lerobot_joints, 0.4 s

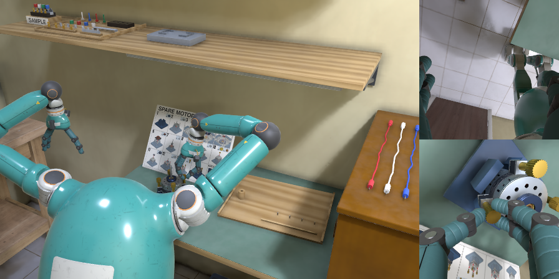R joints 150 75 -108 117 -49 69 121, 410 -117 980, -12 25 -96, -46 84 28, 6, tips 0 -12 144, 12 11 147, -12 13 147. L joints 124 109 -53 121 -51 115 -37, 320 341 1095, 0 0 -100, 0 -100 0, 126, tips 0 75 145, 12 -74 147, -12 -74 147. Torso joints 376. Camera -834 -500 1815, 86 20 -46, 22 -98 0
{"right_j1.pos": 150.1, "right_j2.pos": 75.0, "right_j3.pos": -107.6, "right_j4.pos": 116.8, "right_j5.pos": -48.7, "right_j6.pos": 69.0, "right_j7.pos": 121.3, "right_grip.pos": 5, "right_thumb_x.pos": 0.0, "right_thumb_y.pos": -11.7, "right_thumb_z.pos": 144.4, "right_index_x.pos": 11.5, "right_index_y.pos": 10.7, "right_index_z.pos": 146.5, "right_middle_x.pos": -11.5, "right_middle_y.pos": 13.0, "right_middle_z.pos": 147.1, "left_j1.pos": 124.4, "left_j2.pos": 108.8, "left_j3.pos": -53.4, "left_j4.pos": 121.4, "left_j5.pos": -51.1, "left_j6.pos": 115.4, "left_j7.pos": -37.1, "left_grip.pos": 100, "left_thumb_x.pos": 0.0, "left_thumb_y.pos": 75.1, "left_thumb_z.pos": 145.4, "left_index_x.pos": 11.5, "left_index_y.pos": -74.0, "left_index_z.pos": 146.6, "left_middle_x.pos": -11.5, "left_middle_y.pos": -74.0, "left_middle_z.pos": 146.6, "t1.pos": 376.3}

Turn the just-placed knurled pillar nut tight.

{"right_j1.pos": 145.1, "right_j2.pos": 75.5, "right_j3.pos": -101.1, "right_j4.pos": 116.4, "right_j5.pos": -50.1, "right_j6.pos": 71.1, "right_j7.pos": 92.1, "right_grip.pos": 11, "right_thumb_x.pos": 0.0, "right_thumb_y.pos": -15.7, "right_thumb_z.pos": 144.4, "right_index_x.pos": 11.5, "right_index_y.pos": 14.9, "right_index_z.pos": 146.7, "right_middle_x.pos": -11.5, "right_middle_y.pos": 17.4, "right_middle_z.pos": 147.3, "left_j1.pos": 124.5, "left_j2.pos": 108.9, "left_j3.pos": -53.3, "left_j4.pos": 121.3, "left_j5.pos": -51.1, "left_j6.pos": 115.5, "left_j7.pos": -37.2, "left_grip.pos": 100, "left_thumb_x.pos": 0.0, "left_thumb_y.pos": 75.1, "left_thumb_z.pos": 145.4, "left_index_x.pos": 11.5, "left_index_y.pos": -74.0, "left_index_z.pos": 146.6, "left_middle_x.pos": -11.5, "left_middle_y.pos": -74.0, "left_middle_z.pos": 146.6, "t1.pos": 375.7}
